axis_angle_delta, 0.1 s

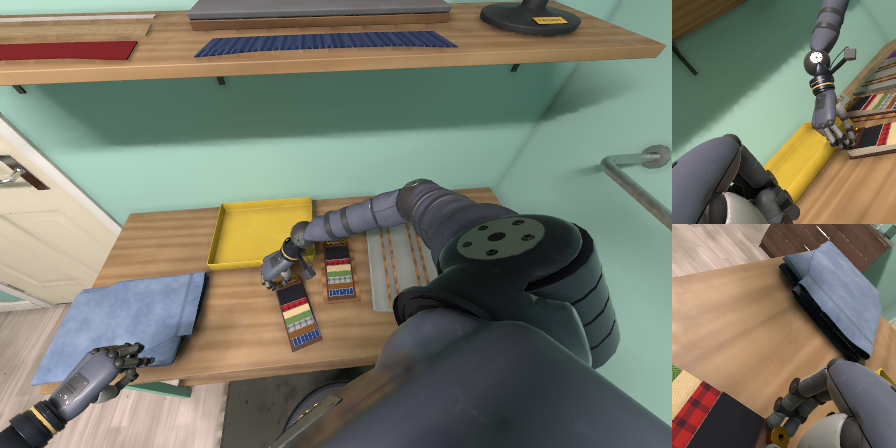R 483 -153 46, 0 -1 -100, 37 93 -1, 12, tips 15 33 124, 24 59 125, 6 61 126, -9 40 60, -21 40 55. L 451 176 190, 18 -46 -87, -30 81 -50, 0, tips 21 -44 80, 18 -48 125, 6 -44 75, -10 -40 66, -22 -38 60. Base. Head -42 52. Camera 106 -50 795, 46 -41 -79, -67 -74 0

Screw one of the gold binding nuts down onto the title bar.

right position: -0.1 0.1 0.0; rotation: 0.00 0.00 -1.00 14.0; gripper: 0.0; thumb: 0.1 1.3 -0.3; index: -0.1 -0.5 -0.1; middle: 0.0 -0.9 -0.4; ring: -0.1 0.0 -0.2; little: 0.0 0.0 -0.2
left position: 0.0 0.0 0.0; thumb: 0.0 0.0 0.0; index: 0.0 0.0 0.0; middle: 0.0 0.0 0.0; ring: 0.0 0.1 0.1; little: 0.0 0.0 0.0
base: 0.0 0.0 0.0
